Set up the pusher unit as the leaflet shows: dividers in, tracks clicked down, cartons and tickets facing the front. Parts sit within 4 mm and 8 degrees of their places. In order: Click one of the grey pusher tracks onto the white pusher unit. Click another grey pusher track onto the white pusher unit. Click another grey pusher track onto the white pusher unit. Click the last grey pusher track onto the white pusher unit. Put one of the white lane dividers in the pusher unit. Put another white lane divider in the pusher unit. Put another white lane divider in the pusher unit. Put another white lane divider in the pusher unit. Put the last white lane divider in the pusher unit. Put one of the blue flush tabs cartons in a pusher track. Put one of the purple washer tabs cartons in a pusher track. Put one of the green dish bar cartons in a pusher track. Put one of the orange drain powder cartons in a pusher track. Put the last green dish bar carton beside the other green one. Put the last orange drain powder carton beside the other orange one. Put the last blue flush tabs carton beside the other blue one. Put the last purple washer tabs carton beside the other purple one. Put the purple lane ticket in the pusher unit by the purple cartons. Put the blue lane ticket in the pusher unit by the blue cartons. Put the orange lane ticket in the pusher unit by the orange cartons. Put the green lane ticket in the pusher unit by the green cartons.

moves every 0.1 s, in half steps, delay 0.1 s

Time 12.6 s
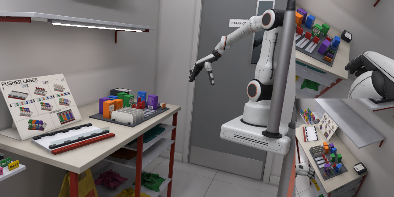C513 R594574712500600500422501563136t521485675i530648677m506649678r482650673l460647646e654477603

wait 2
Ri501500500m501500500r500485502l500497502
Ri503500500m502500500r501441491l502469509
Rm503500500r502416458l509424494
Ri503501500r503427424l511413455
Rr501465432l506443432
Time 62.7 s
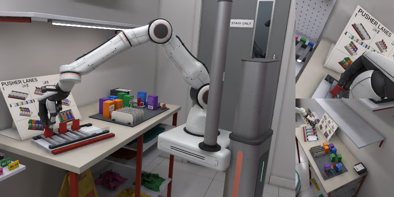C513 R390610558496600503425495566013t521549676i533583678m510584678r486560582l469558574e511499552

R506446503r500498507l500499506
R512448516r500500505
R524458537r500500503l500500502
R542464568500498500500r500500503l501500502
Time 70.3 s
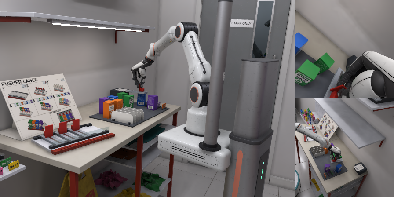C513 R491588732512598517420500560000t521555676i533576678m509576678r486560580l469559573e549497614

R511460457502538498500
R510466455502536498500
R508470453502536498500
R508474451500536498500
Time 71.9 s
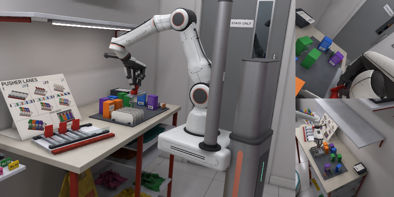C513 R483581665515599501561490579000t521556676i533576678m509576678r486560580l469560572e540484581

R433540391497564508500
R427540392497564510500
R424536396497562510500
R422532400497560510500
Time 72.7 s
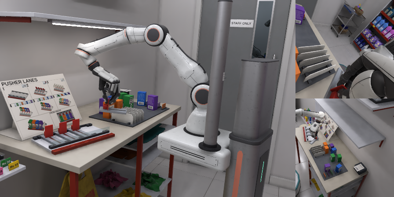C513 R445595619499600497600501491000t521556676i533576678m509576678r486560580l469560572e507506584

R403512417495560511500
R407512424495560509500
R423514436495556509500
R445516453495548509500
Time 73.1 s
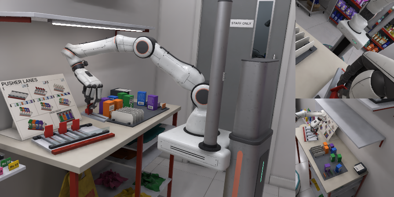C513 R427598604494600498588505454000t521556676i533576678m509576678r486560580l469560572e498517584

R474518469495534509500
R498522482495520507500
R515522492495510505500
R522520499496504503500
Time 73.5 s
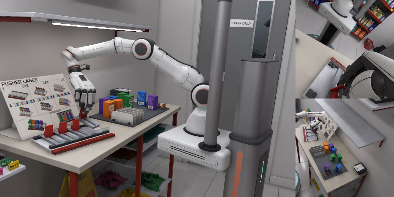C513 R423602598490600499576506435000t521556676i533576678m509576678r486560580l469560572e497519585

R520514500
R512506501
Rt502523491i498489496r500501499
hold
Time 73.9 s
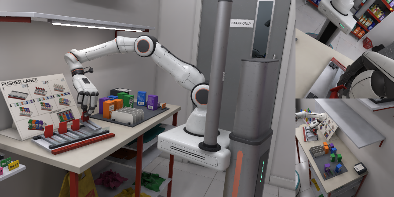C513 R426605598489599497575506434000t521556676i533576678m509576678r486560580l469560572e499516585

hold
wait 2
R506498501
R506498503
hold
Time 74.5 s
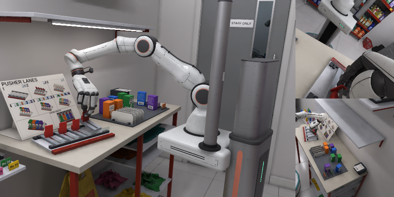C513 R426605598489599497575506434000t521556676i534576678m509576678r486561579l469560572e499516585

hold
hold
R505498505495500495500
R509500509487502490500
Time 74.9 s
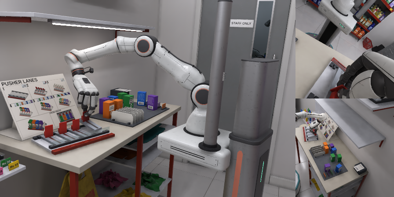C513 R426605598490599497575506434000t521556676i534576678m509576678r486561579l469560572e500516585

R509510507
R508520501497500496500
R506518499
R504514500498500498500
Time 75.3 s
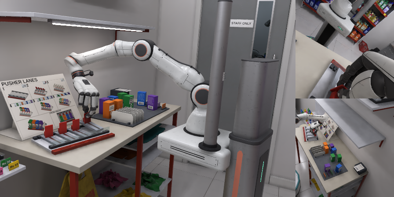C513 R427608599495599491575498434000t521556676i534576678m509576678r486561579l469560572e497521588

R504506499
R506504497496500498500
R504502499495500495500
R500504502495500493500
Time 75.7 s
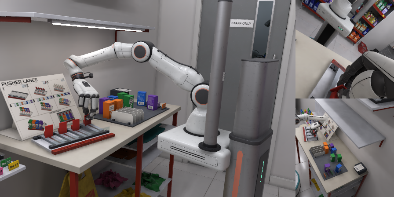C513 R428610598497599489575495434000t521555676i534576678m509576678r486561579l469560572e496523588

R498504502
R498502500
R498498498500500502500
R500498498498500502500
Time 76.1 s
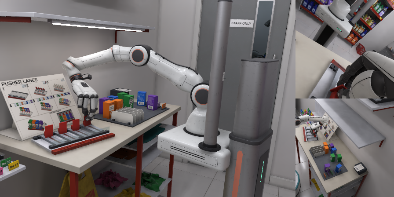C513 R427611599499599487575492434000t521556676i534576678m509576678r486561579l469560572e494527590

R504500502493500505500
R507504507491500511500
R511506509488500513500m499487493
R511506507489500511500
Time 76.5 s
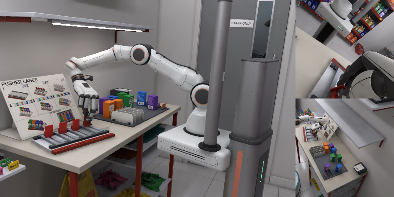C513 R427612599493598482575493434000t521556676i534576678m509576678r486561579l469560572e496525591

R509506507
R506504503498500502500
R504500500
hold
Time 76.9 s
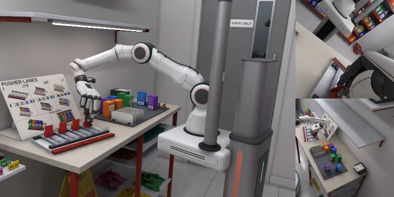C513 R428613600491597478575492435000t521555676i534576678m510576678r486561579l469560572e497524592

hold
hold
R502506500t504534485i496483493m498482490l501499501
R502514500t504539482i495481492m497479488
R504522500t505540481
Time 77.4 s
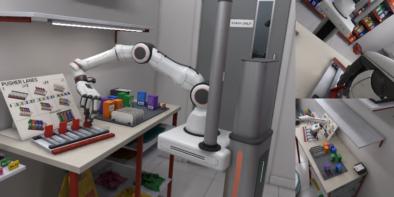C513 R428613600491597478575492435000t521556676i534575678m510576678r486561579l469560572e497525593

R504530500
R504530500t505540481i495480491m495481490
hold
hold
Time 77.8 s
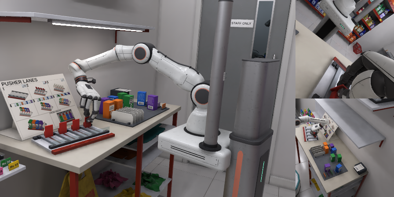C513 R428614600490597478575493434000t521556676i532575678m513576677r486561579l469559572e497525593

R506508501
R506490501
R504488500
hold
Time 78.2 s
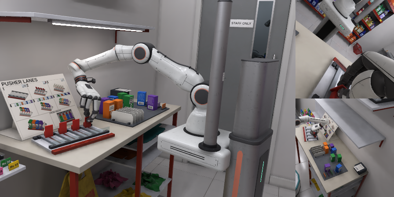C513 R428613600491597478575492435000t521556676i532576678m513576678r486561579l469559572e497525592

hold
Rt504531487i497484493m495485492
R504492500t501511497i499495498m498495498
R504490500t500499500i500501500m501500500
Ri500501500m501501500
R504490500t500499499i500502500m501502499
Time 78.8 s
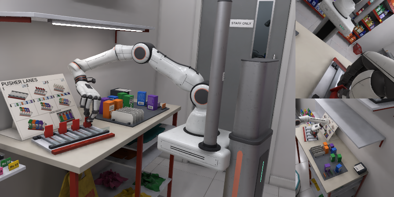C513 R428613600491597478575492435002t521554677i532577678m512577678r486561579l469559572e497524592

R504490500t500499499i500502500m500502499
R504484500t500495499i500506499m501507499r500499502l500499502
R502474500t500495500i501506500m500506500l501497504
R502458500m498504500r500497508l501497507
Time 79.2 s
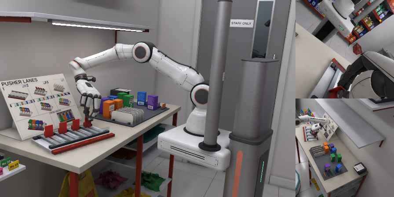C513 R428610600491597478575492435010t521550676i532580678m513582677r486560580l469558573e498523592

R504448500t500500501r500498505l501499505
R509456505500496500500m497500500r500496506l500499503
R516472516502490500500r500497505l500500502
R532488536504476500500l501500502
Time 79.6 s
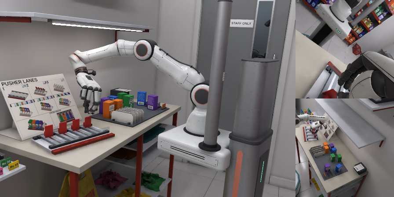C513 R429601601491597478577493436014t521549677i533584678m510584678r486557587l469556579e499520592

R549498557508462501500r500500503l501500502
R565506577510450503500r500501502l501500502
R577510590512442503500r500501502l500500503
R584508599513434506500r500501502
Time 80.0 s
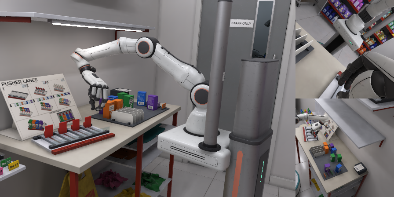C513 R437601612493598481590498457014t521549677i533584678m509584678r486556591l470556581e502517592

R586504599513430508500l500500502
R584496599513428510500r500501501
R586494599513424510500l501500501
R584492599511426511500
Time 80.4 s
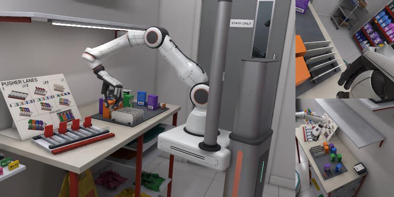C513 R455602634494599485600507506014t521549677i533584678m509584678r486557593l469556584e513503591

R586494601508426513500
R584498601506428513500
R581504597504432513500
R572512586502438512500
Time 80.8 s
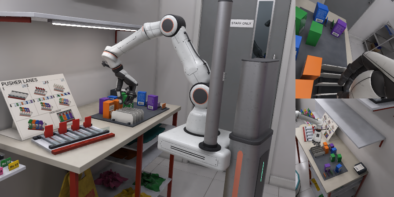C513 R474601658491598485576516562014t521549677i533584678m509584678r486557594l470556584e535488588

R560516568502448512500
R537516541503462508500
R520514521503476506500
R505508505502488502500
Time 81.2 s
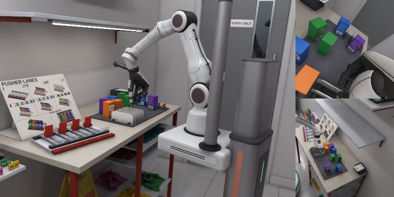C513 R484605670490598480551522583014t521549677i533584678m509584678r486557594l470556584e542486588

hold
hold
R502498500
hold
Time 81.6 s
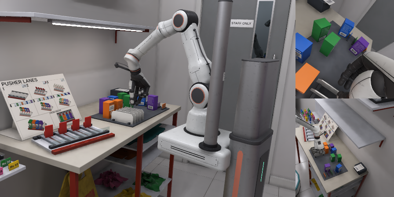C513 R484606671490597480546522586014t521549677i533584678m509584678r486557594l470556584e543485588

R502506498502502500500
R500520496504502500500
R499536496
R500544498502500500500
